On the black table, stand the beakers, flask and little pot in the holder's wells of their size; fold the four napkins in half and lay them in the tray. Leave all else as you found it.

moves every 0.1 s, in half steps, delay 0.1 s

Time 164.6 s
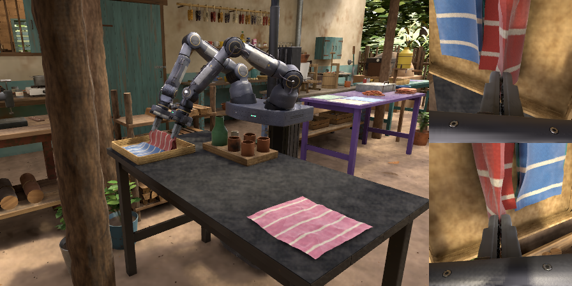C516 R417607664464589471431454445002e467490712 L449608624464589471569546555002e523498647

R519522516503500497500 L521522517503500497500
R517522516503500497500 L519522516503500497500
R515522514503500497500 L515522514503500495500
R513522515503500497500 L513522513
R513522513503500497500 L513520513503500497500
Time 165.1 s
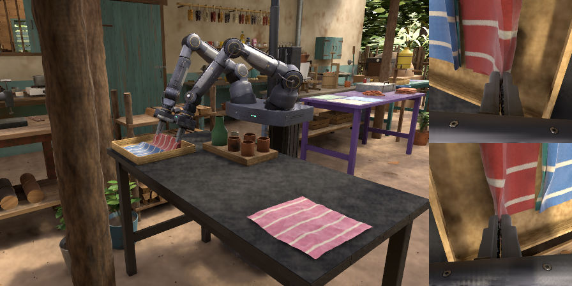C516 R422614668467591474429458443002e467492710 L454614628468591474571542557002e522500648

R513522513503500497500 L513520513503500497500
R514520511503500497500 L512520511503500497500
R512520513503500497500 L512520511503500497500
R508514510 L510514510
R507510508500500498500 L507510508500500498500
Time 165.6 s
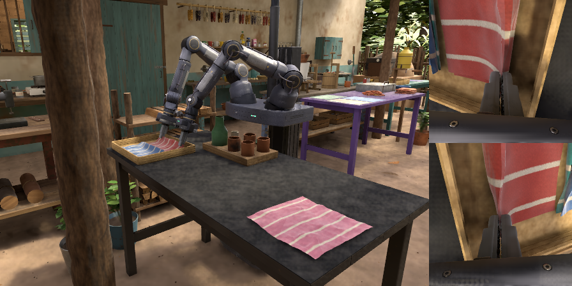C516 R425619671470592476428462442002e467494707 L457619630470592476572538558002e521502648

hold
hold
hold
hold
R499500504
R497500505 L499500504
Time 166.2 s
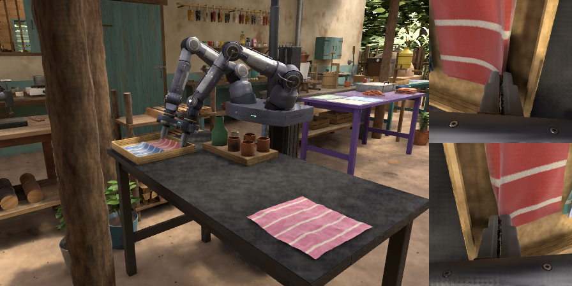C516 R426620671471593477428462442002e466495708 L458620631471593476572538558002e521502648

R497500505 L497500505
hold
hold
R500500502500500500511 L502500502500500500511
hold
hold
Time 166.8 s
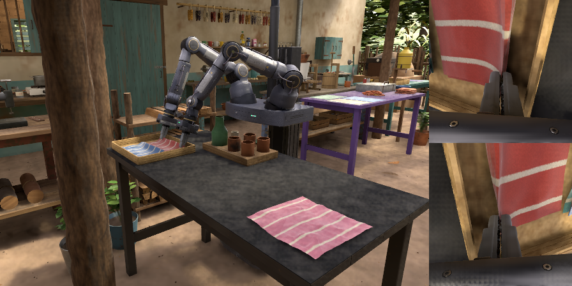C516 R425620671471593477428462442003e466495708 L458620631471593476572538558002e521503649

L500498502
hold
hold
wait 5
R501496504 L502496502
R503490505500500500503 L503490505500500500503
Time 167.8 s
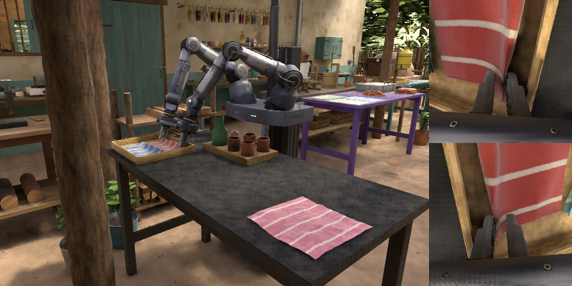C516 R425620672471593477428463442013e466495708 L458620631471593476572538558013e521502648

R507484506 L505482507
R508478508500500500506 L507478508500500500506
R508468510 L508470508
R507458508500500498509 L508458508502500498511
R500444502506500493500 L501442504506500491500
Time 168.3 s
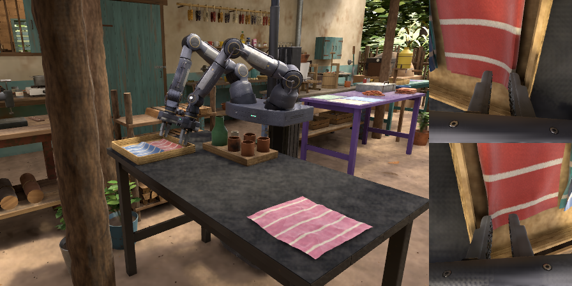C516 R427614673471593477428463442026e468489713 L459614632471593477572537558026e524496648

R491430496511500486508 L491428494509500486509
R478424487515500481500 L479422485514500483500
R474430480515500479504 L473430482517500479503
R478444481515500481500 L473444482515500481500
R484462488509500486500 L482462488511500488500
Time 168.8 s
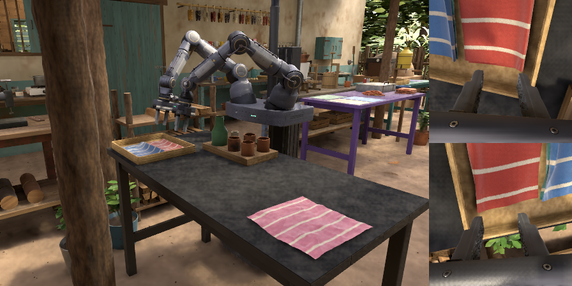C516 R423596669484598488423480439040e464488727 L455596629485598488577520561040e529495633

R491480496506500493500 L491478496506500493500
hold
hold
hold
hold
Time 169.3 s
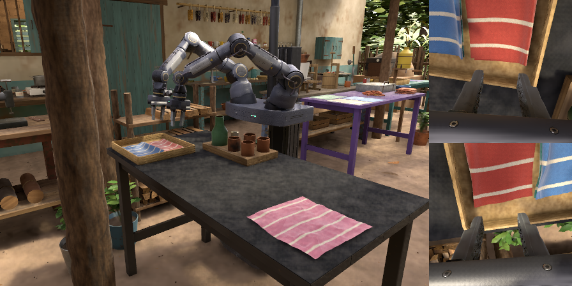C516 R421592668489599492422486438040e464489726 L453592628489599491577514562040e528496632

B501501500
B504508500
B509520500
R504496499500500500500 L505498497 B515532502
B521543503
B524551503
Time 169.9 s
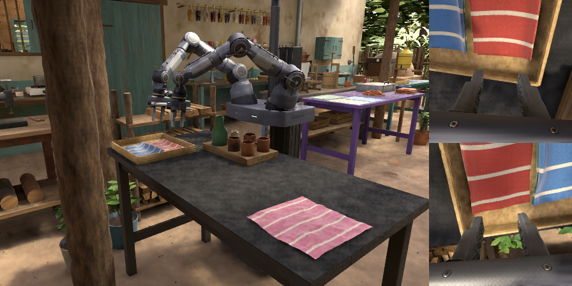C516 R424592659489599491422486439040e468489714 L456592619489599491578514562040e532496619

R502498498 B526556502
B528559501
B527558501
B525555501
B522548501
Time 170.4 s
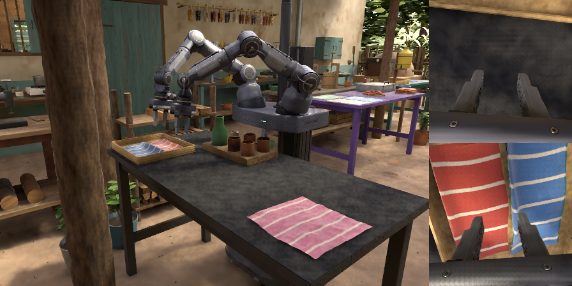C516 R432592626489599492423486438040e476489681 L465592585489599491577514562040e541496587

B518540501
B513529501
B508518500
B503508500
B500508500
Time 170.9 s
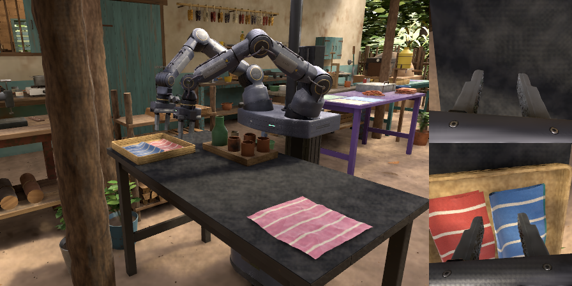C516 R438592608489599492423486438040e480489666 L470592567489599491577514562040e545496572

B500517500
B501529500
B501539500
B501548499
B501556499
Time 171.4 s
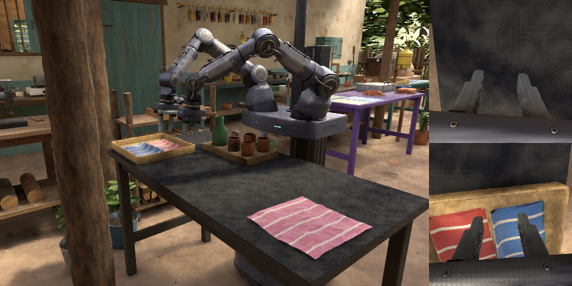C516 R446592597489599491423486438040e491489653 L478592557490599491577514562040e556496559

B501562500
B501566500
B502568500
B502566500
B502565500
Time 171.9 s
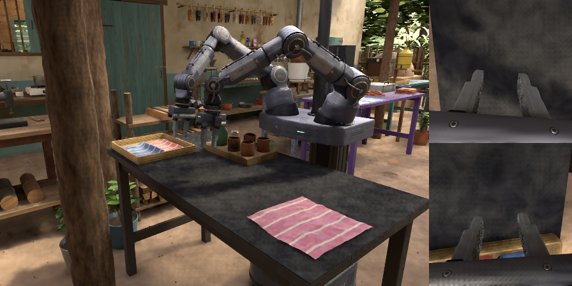C516 R467592570489599491423486438040e512489626 L500592530489599491577514562040e577496532

B501561499
B501556499
B501547500
B501538500
B500528500
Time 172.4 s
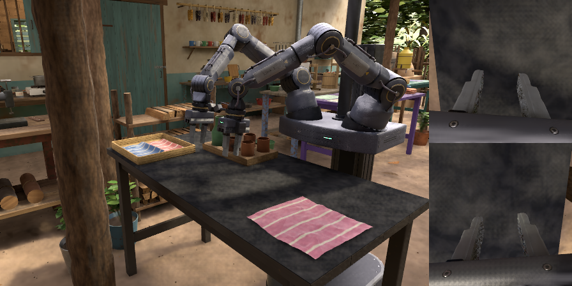C516 R486592547489599492423486438040e530489604 L518592507489599491577514562040e594496510

B500518500
hold
hold
hold
hold
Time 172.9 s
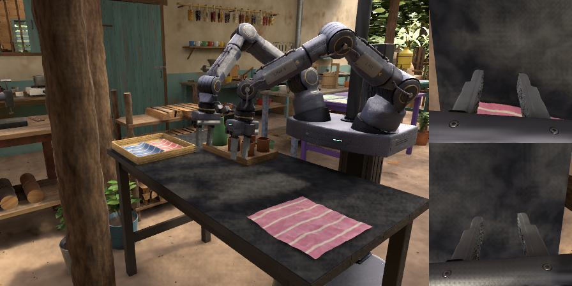C516 R489592543489599491423486438040e533489601 L522592503489599491577514562040e597496507

hold
hold
hold
R504498499 L504498499
R513500488 L515500489
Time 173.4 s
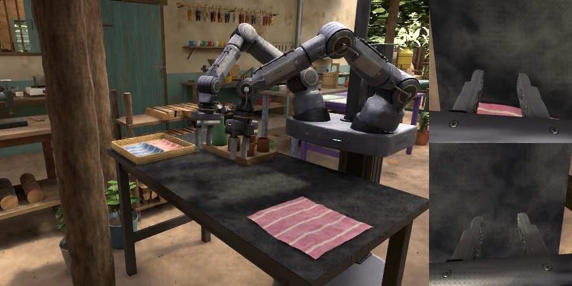C516 R490592543489599491423486438040e533489601 L522592503489599491577514562040e597496506

R526502475500500500503 L526502475500500500503
R542504460502500498500 L540504458502500498500
R552506448503500497500 L551506446
R561508438503500497500 L561508438503500497500
R566508433 L566510433
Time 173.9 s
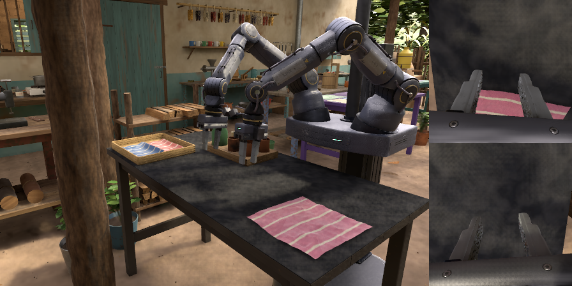C516 R500594531491599493422489438043e535489592 L532594491491599493577512562043e604492498

R568510431502500498500 L569510429503500497500
R569510429503500497503 L569510429503500497504
R567508431503500497500 L567508431503500497500
R567508431503500497500 L567510431
R566508433 L566510433503500497500
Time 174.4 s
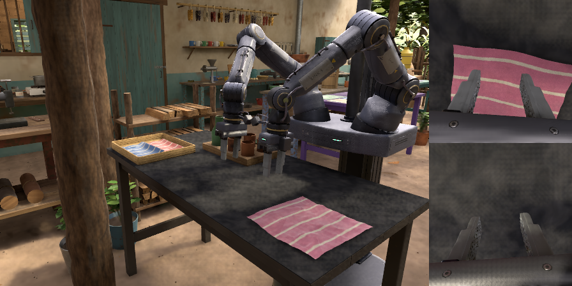C516 R518597512494600496422492438046e540492576 L550597472494600495578508562047e615490486

R568510431501500496503 L568510431503500497503
R568510431501500496500 L569508429503500497500
R566510433503500497500 L567508431
R566510433 L566510433501500496500
R566510433503500497503 L566510433501500496503
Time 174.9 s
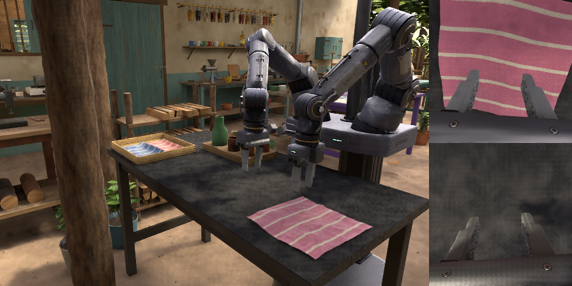C516 R536600494496600498422496438049e547498560 L568600453496600497578504562050e626490476

R568510431 L567510429503500497500
R566508433501500496500 L566510433503500497500
R559508439 L559508439
R548506451500500498500 L548506451500500498500
R534504467500500498500 L534504467500500498500
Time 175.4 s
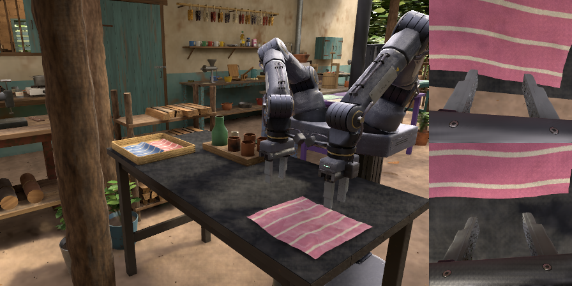C516 R552603477499600500422499438052e558508547 L584603436499600499578501562053e636494468

R523502478500500498500 L523502478500500498500
R512500490 L510498492
L504498499
hold
hold
R499512506 L497512503500502500500
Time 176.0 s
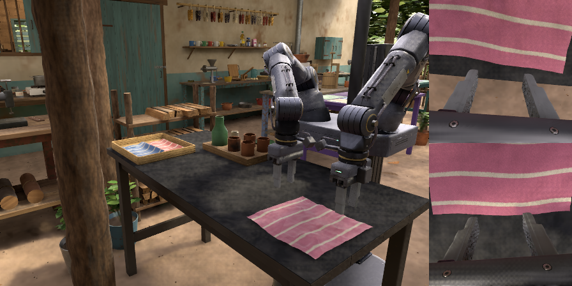C516 R555603473500600500422500438052e560510544 L587603432500600500578500562053e638494467

R497528505500502500500 L495528505
R496548507500504500500 L491546504500504500500
R496558507 L489556502
R496560509500504500500 L491558504500504500500
R496556507 L491554504498504500500
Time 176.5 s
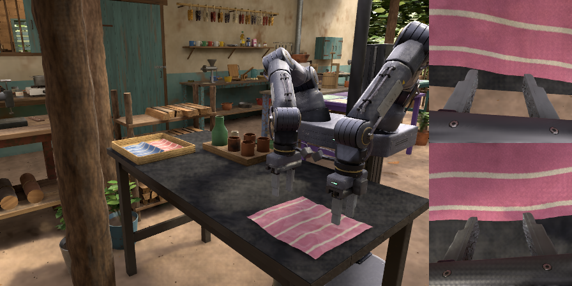C516 R554614474500600500420500439052e559518542 L585614433500600500580500560053e634503464

R497542505500504502500 L493542503498504500500
R499528506 L495528503
R501516504 L499516504
R501512504 L500510502
R500508502 L500508502
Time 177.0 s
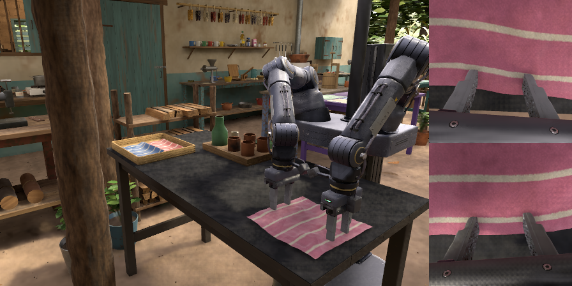C516 R554623475499600500419500441052e560522541 L584623433500600500581500559053e631509463

R500506502 L500508502
R500506502 L502506502
R502506502 L502504502
hold
R501502504
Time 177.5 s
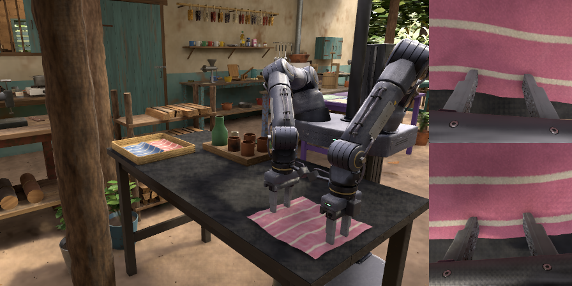C516 R554625475499600500419500441052e560524541 L584625433500600500581500559053e630510463

hold
hold
R501502504500500500496 L502502502500500500495
hold
hold
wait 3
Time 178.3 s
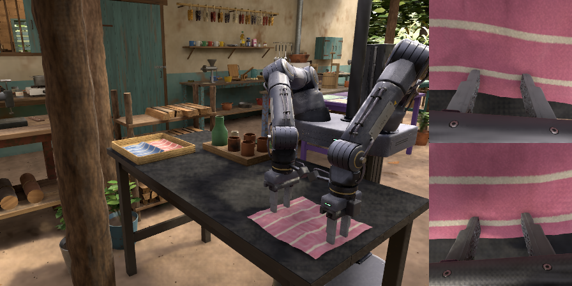C516 R554625475500600500419500441049e560524541 L584625433500600500581500559048e630510463

R502502502500500500493 L502502502500500500493
hold
hold
hold
R502502502498500500494 L501502504500500500494
hold
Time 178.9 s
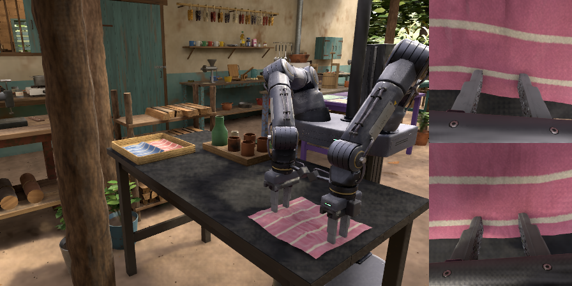C516 R554625475500600500419500441036e560524541 L584625433500600500581500559036e630510463

hold
hold
R499502504500500500494 L499502504500500500494
hold
hold
hold
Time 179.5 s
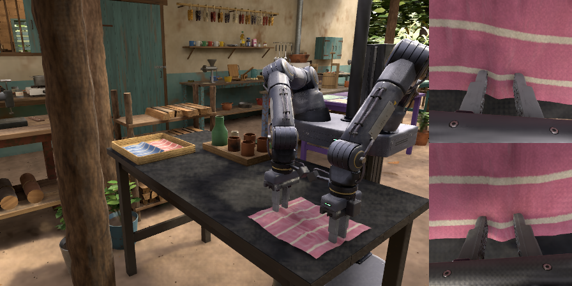C516 R554625475500600500419500442031e560524541 L584625433500600500581500559031e630510463

R500502502500500500493 L502502502500500500493
hold
hold
hold
R501502504500500500494 L501502504500500500494
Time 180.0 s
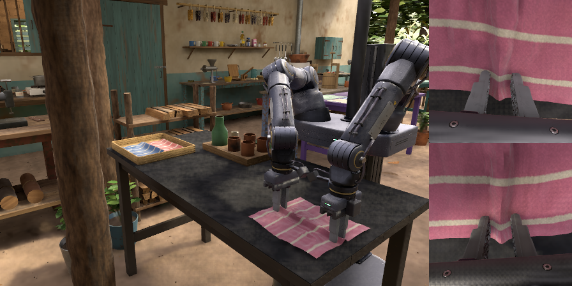C516 R554625475500600500419500442024e560524541 L584625433500600500581500559024e630510463

hold
hold
hold
R501502504500500500494 L502502502500502500493
hold
hold
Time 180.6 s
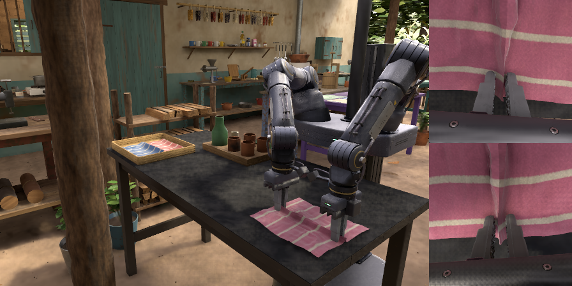C516 R554625475500600500419500442013e560524541 L584625433500600500581500558012e630510463

hold
R501502504500500500496 L502502502500500500496
hold
R502502502500500500497
hold
R502502502500498500497 L500502502500500500497
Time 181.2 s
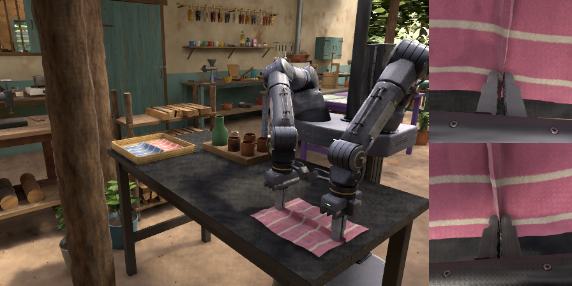C516 R554625475500600500419500442002e560524541 L584625433500600500581500558006e631510463

hold
R502502502500500500500 L501502504
hold
L501502504500500500497
hold
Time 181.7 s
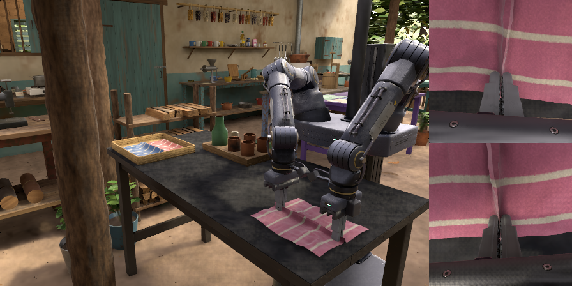C516 R554625475500600500419500442002e560524541 L584625433500600500581500558002e631510463

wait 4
R502494502 L501492504
R502484502 L501482504
R501468504 L500468502
R501456504e492476510 L500458502
R500448502 L501450504
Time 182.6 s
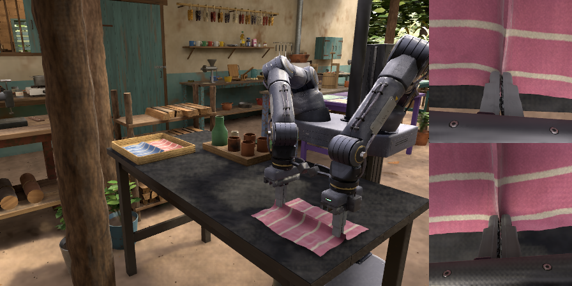C516 R554620475500600500419500441002e559520542 L584620433500600500581500558002e632506464

R500444502 L502442502
R502440502 L500438502
R502440502 L500440502
R499440504 L501440504
R501442504 L501442504
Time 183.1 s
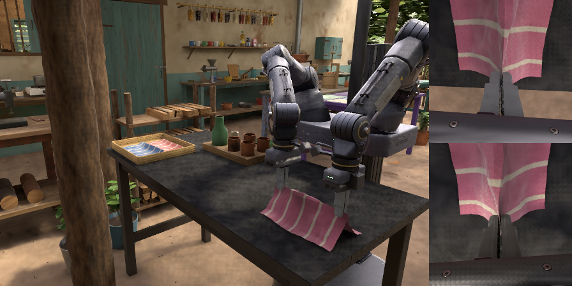C516 R554604475500600500419500442002e559510545 L584604433500600500581500558002e636496467

R499440504 L497440503
R494440507 L494440507
R480444516498500502500 L482444517497498503500
R465450527497500505500 L465448527497498505500
R443466543494498509500 L445464543494500509500
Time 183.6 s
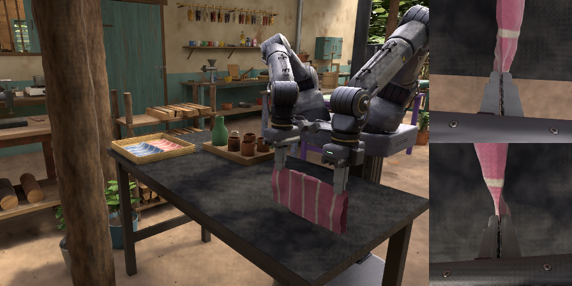C516 R550590478498600499419498441002e557500551 L580590436498600498581503559002e638488471

R429480554492498510500 L431480554492500510500
R420488558491500512500 L423488559489498512500
R422492558491500512500 L423492559491498512500
R422494558491498512500 L425494559491498514500
R424492557491498512500 L425494559491500512500
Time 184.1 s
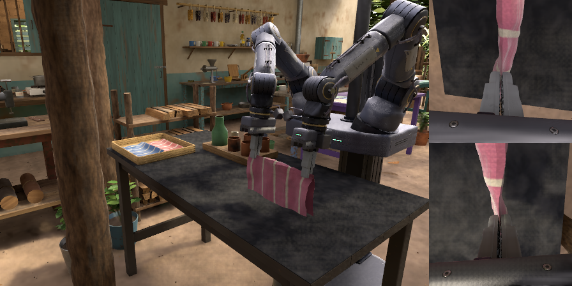C516 R530586492488599491421485441002e550490565 L561586450488599490579516559002e629484479

R422492556491498512500 L423492559491500512500
R422492556491498512500 L423492559491498512500
R422492556491500512500 L423492559491498514500
R424492557491500514500 L425492559489498512500
R424492557491498512500 L426490557489498512500
